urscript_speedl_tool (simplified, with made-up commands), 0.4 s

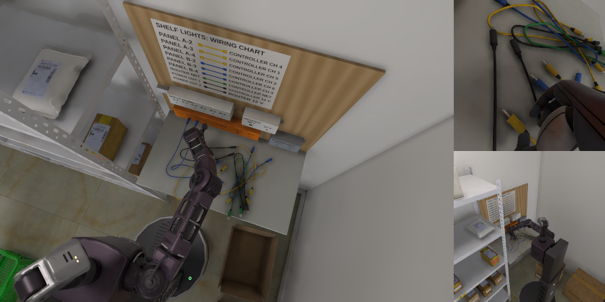R -97 1105 372, -23 94 25, 71 34 -61, 13, tips 14 22 91, 14 58 92, 5 37 62, -8 34 55, -18 33 48. Base. Camera 1977, 1 94 33, 100 -1 0

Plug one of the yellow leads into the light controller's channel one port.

speedl(in_tool([-0.003, -0.004, -0.018, -0.26, -0.14, -0.60]), a=5)
rq_move(216)
set_thumb([0.000, 0.000, 0.000])
set_index([0.002, -0.002, 0.000])
set_middle([0.000, 0.000, 0.000])
set_ring([0.000, 0.000, 0.000])
set_little([0.001, 0.000, 0.003])
set_base([0.000, 0.000, 0.000])
